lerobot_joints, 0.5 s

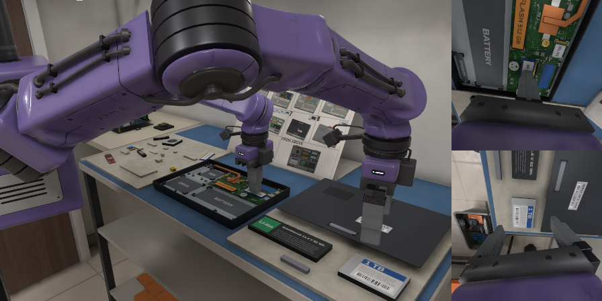R joints 130 50 29 80 98 82 -132, 555 -407 116, 0 0 -100, 87 50 0, 94. L joints 89 -1 77 60 -56 -95 14, 546 -47 33, 0 0 -100, 96 26 0, 0. Torso joints 701. Base. Camera 94 -742 445, 44 83 -35, 87 -48 -4
{"right_j1.pos": 130.1, "right_j2.pos": 49.7, "right_j3.pos": 29.2, "right_j4.pos": 80.4, "right_j5.pos": 98.0, "right_j6.pos": 82.1, "right_j7.pos": -132.3, "right_grip.pos": 100, "left_j1.pos": 89.0, "left_j2.pos": -1.2, "left_j3.pos": 77.3, "left_j4.pos": 59.7, "left_j5.pos": -56.1, "left_j6.pos": -95.0, "left_j7.pos": 14.4, "left_grip.pos": 0, "t1.pos": 700.7, "forward.pos": 0.0, "left.pos": 0.0, "turn_left.pos": 0.0}

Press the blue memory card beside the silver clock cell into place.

{"right_j1.pos": 129.3, "right_j2.pos": 49.0, "right_j3.pos": 29.5, "right_j4.pos": 79.5, "right_j5.pos": 98.4, "right_j6.pos": 82.2, "right_j7.pos": -132.6, "right_grip.pos": 100, "left_j1.pos": 86.9, "left_j2.pos": -2.3, "left_j3.pos": 76.3, "left_j4.pos": 57.1, "left_j5.pos": -57.6, "left_j6.pos": -92.9, "left_j7.pos": 12.2, "left_grip.pos": 0, "t1.pos": 700.4, "forward.pos": 0.0, "left.pos": 0.0, "turn_left.pos": 0.0}
